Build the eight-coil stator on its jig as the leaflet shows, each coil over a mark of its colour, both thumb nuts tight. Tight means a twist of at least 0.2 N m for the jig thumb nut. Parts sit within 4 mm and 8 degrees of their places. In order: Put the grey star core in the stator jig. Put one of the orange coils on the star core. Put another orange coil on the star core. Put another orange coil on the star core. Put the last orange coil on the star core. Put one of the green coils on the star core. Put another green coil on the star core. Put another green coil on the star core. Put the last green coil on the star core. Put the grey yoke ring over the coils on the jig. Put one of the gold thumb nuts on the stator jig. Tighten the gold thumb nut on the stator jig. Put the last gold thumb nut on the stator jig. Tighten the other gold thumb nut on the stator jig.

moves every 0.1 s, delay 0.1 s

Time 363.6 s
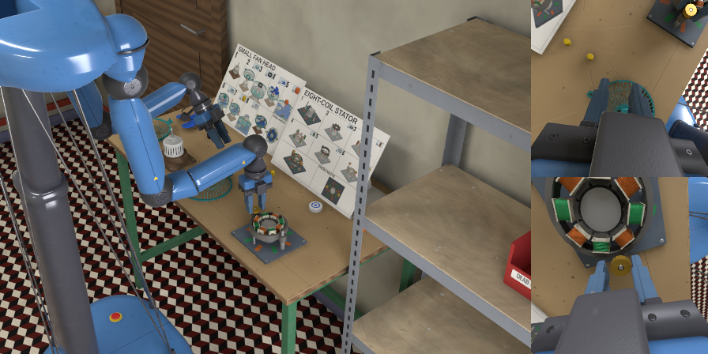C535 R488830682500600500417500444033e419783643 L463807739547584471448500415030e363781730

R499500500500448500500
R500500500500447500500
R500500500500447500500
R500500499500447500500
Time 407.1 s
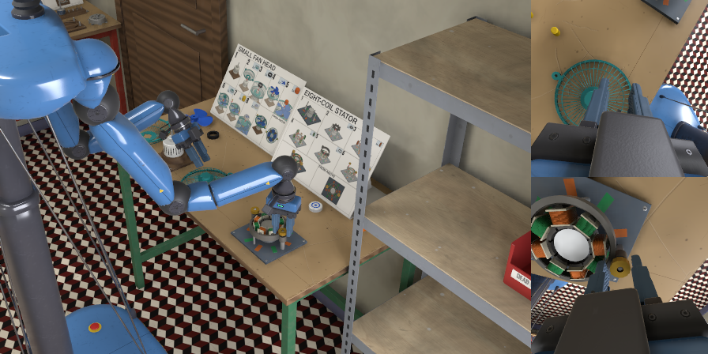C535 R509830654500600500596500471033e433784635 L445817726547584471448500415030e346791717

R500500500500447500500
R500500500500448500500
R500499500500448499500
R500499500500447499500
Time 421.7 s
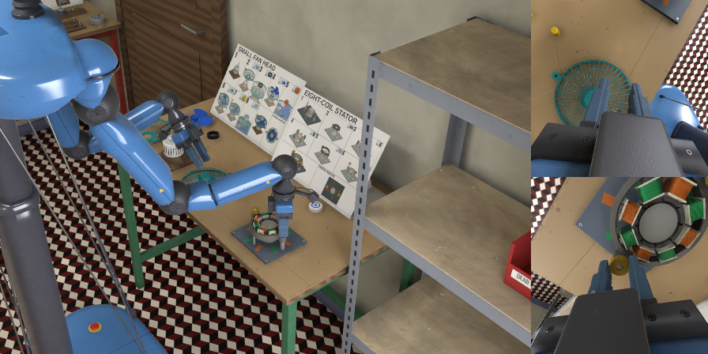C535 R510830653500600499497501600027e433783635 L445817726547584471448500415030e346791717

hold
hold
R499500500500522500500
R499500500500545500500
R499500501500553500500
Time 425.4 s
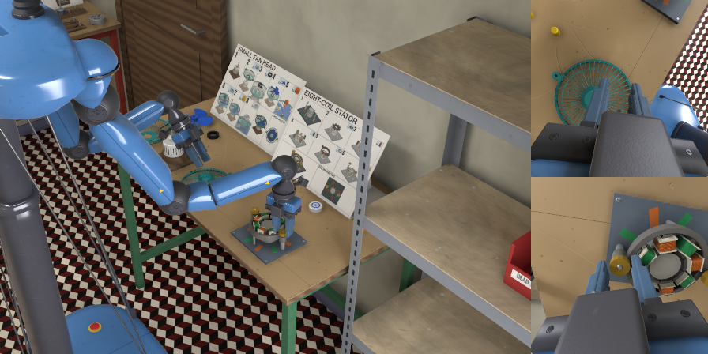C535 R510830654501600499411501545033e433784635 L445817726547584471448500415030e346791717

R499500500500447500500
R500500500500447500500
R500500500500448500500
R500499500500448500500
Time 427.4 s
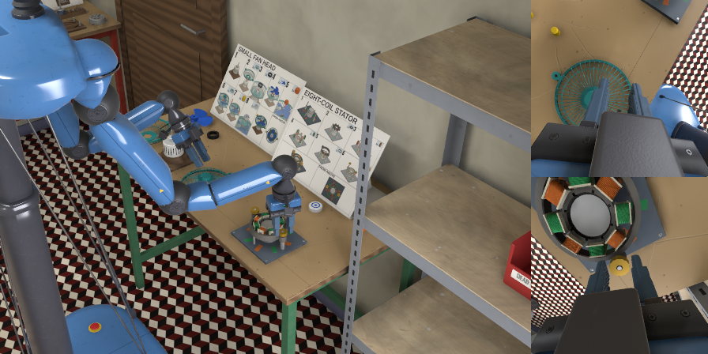C535 R509830654500600499591500541033e433784635 L445817726547584471448500415030e346791717

R500500500500447500500
R500500500500448500500
R500500500500449500467
R500499500500458500500
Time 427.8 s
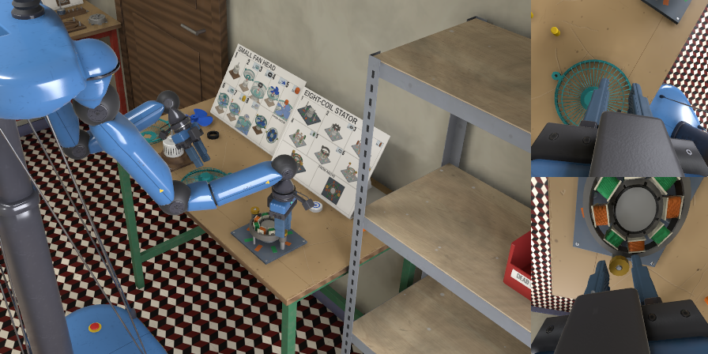C535 R509830654500600499535501594033e433784635 L445817726547584471448500415030e346791717

R500499500500470500500
R500500500500484500500
hold
R500500500
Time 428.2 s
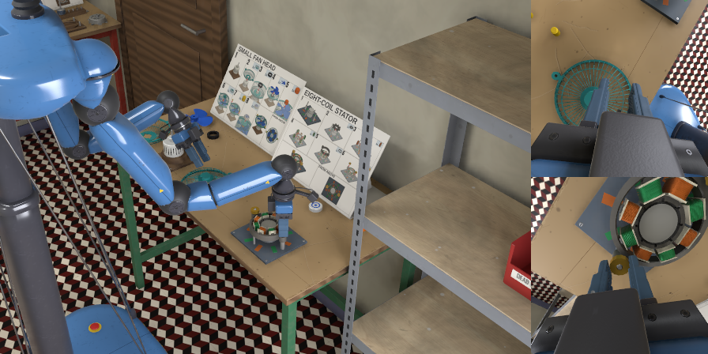C535 R509830653500600499497501600027e433784635 L445817726547584471448500415030e346791717

hold
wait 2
R500500501500522500500
R500500501500543500500
R500500501500550500500
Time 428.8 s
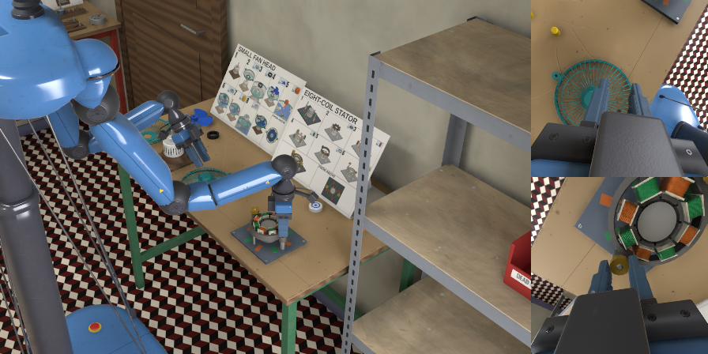C535 R509830653500600499511501599026e433784635 L445817726547584471448500415030e346791717

R500500501500551500500
R500500501500551500500
R500500501500552500500
R500500501500551500500
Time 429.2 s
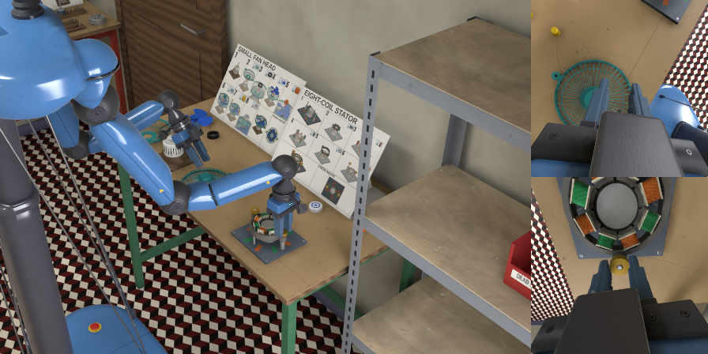C535 R509830653500600499577501564026e433783635 L445817726547584471448500415030e346791717

R500500501500551500500
R500500501500551499500
R500500501500551499500
R500500501501551500500
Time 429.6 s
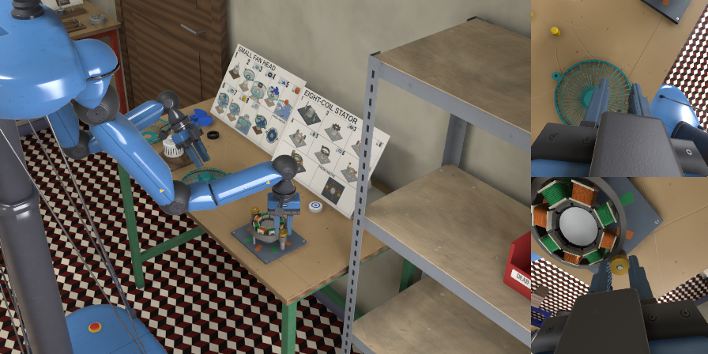C535 R509830653500600499600500491026e433784635 L445817726547584471448500415030e346791717

R500500501501551500500
R500500501500552500500
R500500501500552500500
R500500501500551499500
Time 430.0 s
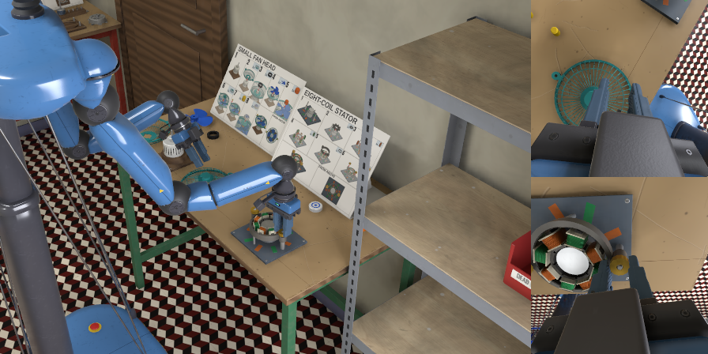C535 R509830653500600500564500424026e433784635 L445817726547584471448500415030e346791717

R500500501500551499500
R500500501500551500500
R500500501500551500500
R500500501500551500500
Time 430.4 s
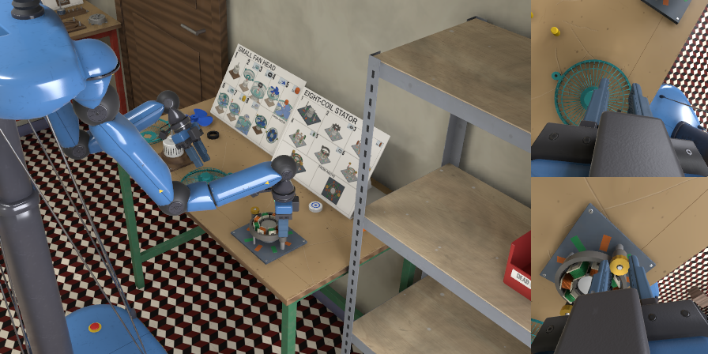C535 R509830653500600500492500400026e432784635 L445817726547584471448500415030e346791717

R500500501500551500500
R500500501500551500500
R500500500500551500500
R500500500500551499500
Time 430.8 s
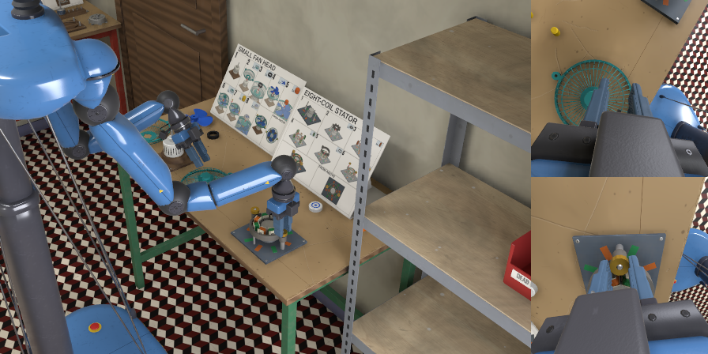C535 R509830654500600500424500434026e432784635 L445817726547584471448500415030e346791717

R500500500500550499500
R500500500500542500500
R500500500500530500500
R500500500500516500500
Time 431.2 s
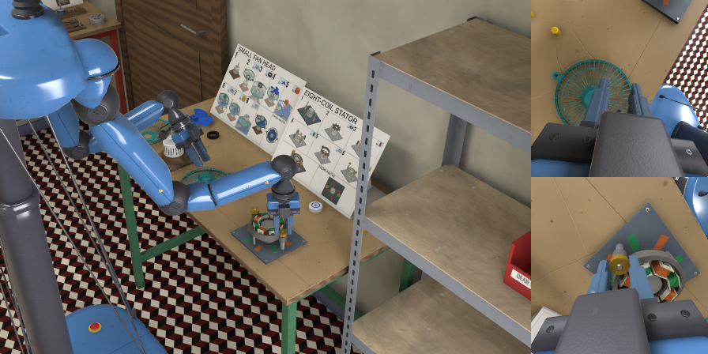C535 R509830654501600499400501499027e432784635 L445817726547584471448500415030e346791717

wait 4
R500501499
hold
hold
R500501499500511500500
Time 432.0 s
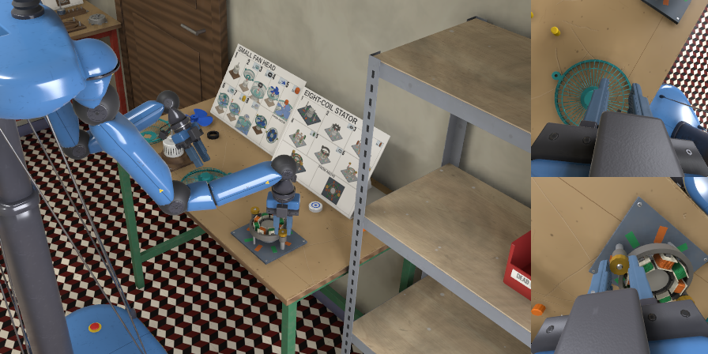C535 R509830654501600499401501513026e433784635 L445817726547584471448500415030e346791717

R500501499500522500500
R500501499500526500500
R500501500500527499500
R500501500500526499500
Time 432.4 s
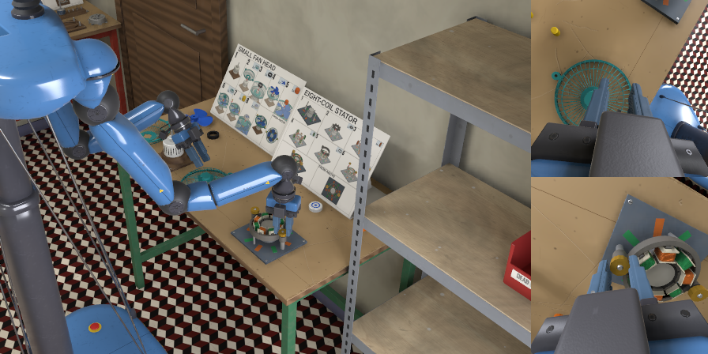C535 R509830653500600499407500537027e433784635 L445817726547584471448500415030e346791717

R500501500500525500500
R500500500500520500500
R500500500500515500500
R500500500500509500500
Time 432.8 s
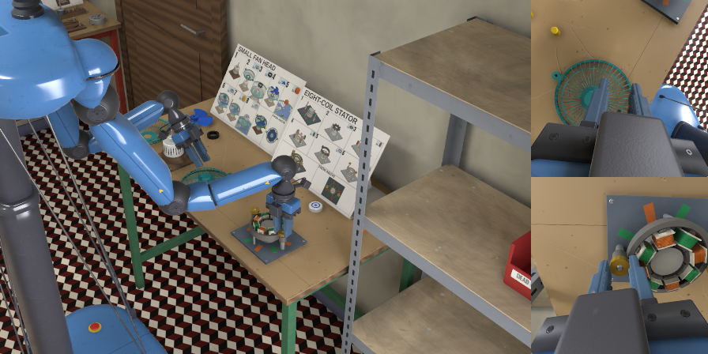C535 R509830653501600499425501567027e432784635 L445817726547584471448500415030e346791717

hold
hold
R500500500500500500510
R500500500500500500506
hold
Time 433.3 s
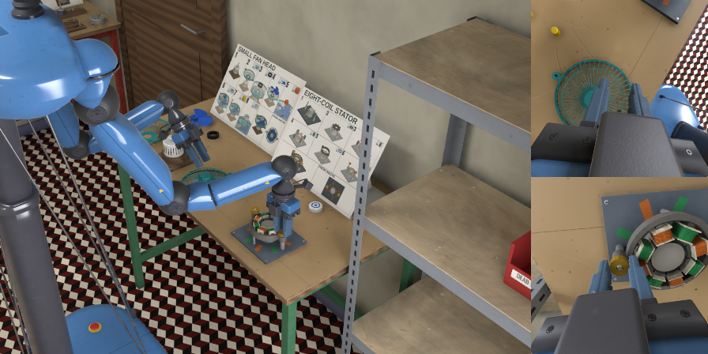C535 R509830653500600499431501572027e432784635 L445817726547584471448500415030e346791717

hold
hold
hold
R500498500
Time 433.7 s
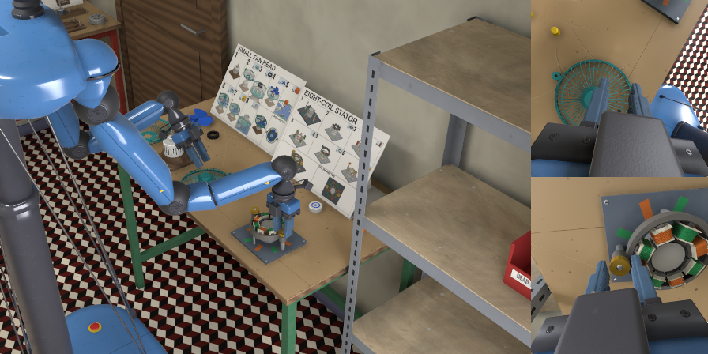C535 R509831653500600499431501572033e432784635 L445817726547584471448500415030e346791717

R500489500
R499479499500500499500
R495476499501500497500
R490477498502500494500
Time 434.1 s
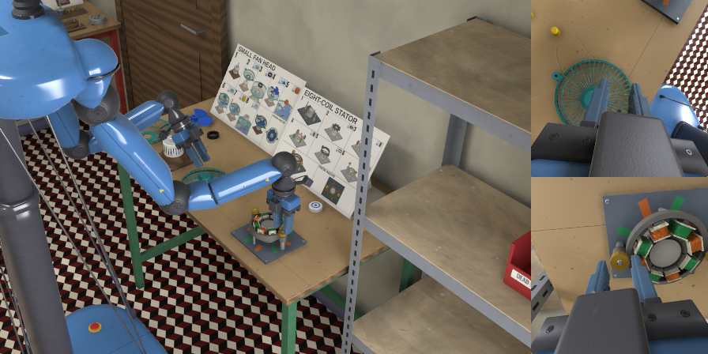C535 R509826653501600499431501572033e433784635 L445817726547584471448500415030e346791717

R485478496502500489500
R482480495503499486537
R480481495504499486500
R480481495504500486500
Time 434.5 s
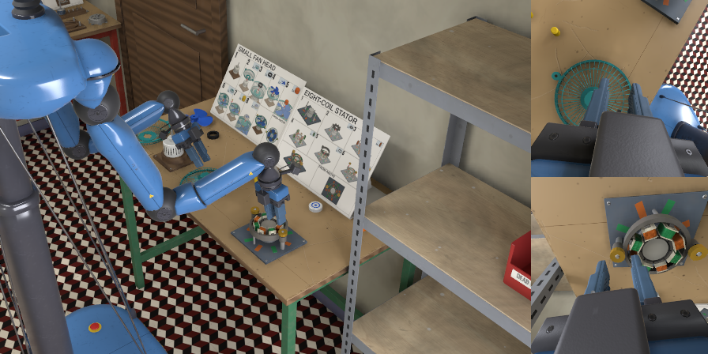C535 R503816652516599503431509572033e422788632 L445817726547584471448500415030e346791717

R481482496503501486500
R483484496503501487500
R488488497503500491500
R492492498502500495500
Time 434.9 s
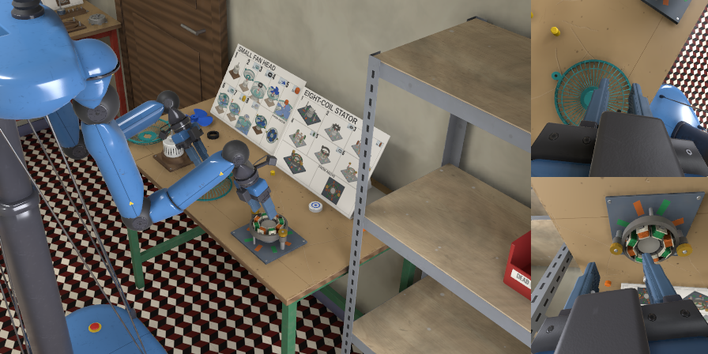C535 R495808650537593508434520573068e406793628 L445817726547584471448500415030e346791717

hold
R500499500500500499500
hold
hold
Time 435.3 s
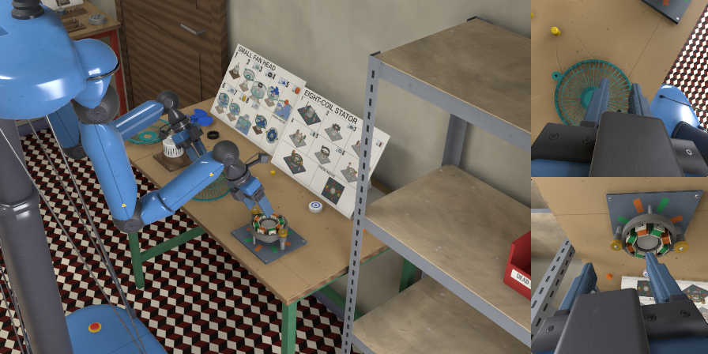C535 R493806649541591510436522573070e402793627 L445817726547584471448500415030e346791717

R499500500
hold
hold
hold
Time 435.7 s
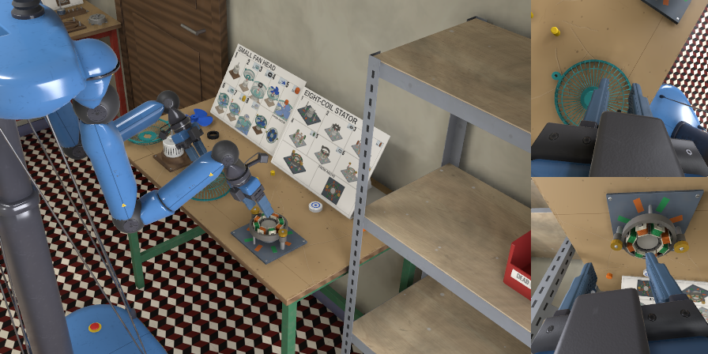C535 R493806649542590510436522573070e402793627 L445817726547584471448500415030e346791717

hold
hold
hold
hold
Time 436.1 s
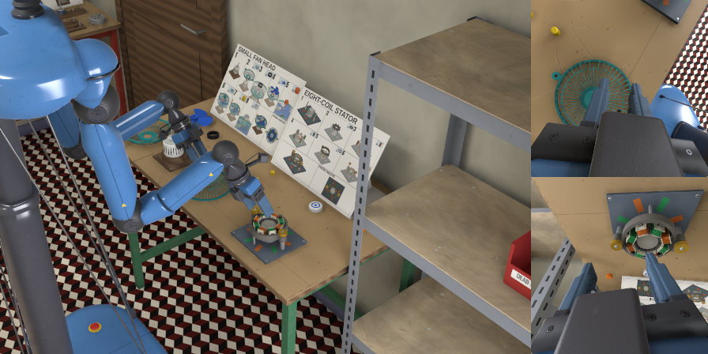C535 R493806649541590510436522573070e402793627 L445817726547584471448500415030e346791717

hold
hold
hold
hold
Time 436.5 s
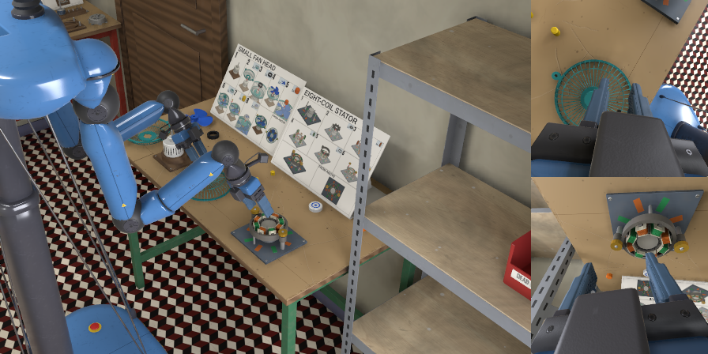C535 R493806649541590510436522573070e402793627 L445817726547584471448500415030e346791717

done
